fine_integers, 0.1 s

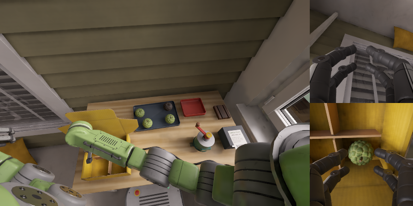R 358 248 80, 11 5 -99, 3 100 5, 47, tips 19 -31 146, 18 31 146, -18 31 146, -18 -31 146. L 412 621 207, 27 9 -96, -30 96 0, 16, tips 18 15 146, 18 -16 146, -18 -16 147, -18 16 147. Base. Camera 104 -7 802, 56 -9 -82, -15 -99 0
35802,24793,7981,488,30307,763,4654,1857,-3145,14635,1842,3109,14643,-1842,3121,14641,-1842,-3123,14634,41174,62068,20724,-4260,28232,649,1570,1842,1543,14642,1842,-1627,14624,-1842,-1600,14690,-1842,1582,14656,0,0,0

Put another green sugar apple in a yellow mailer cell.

35300,24455,11473,492,30326,710,4902,1857,-3301,14635,1842,3321,14643,-1842,3304,14641,-1842,-3302,14633,41174,62058,20730,-4262,28229,639,1588,1842,1548,14640,1842,-1636,14619,-1842,-1609,14686,-1842,1587,14651,-14,-11,0
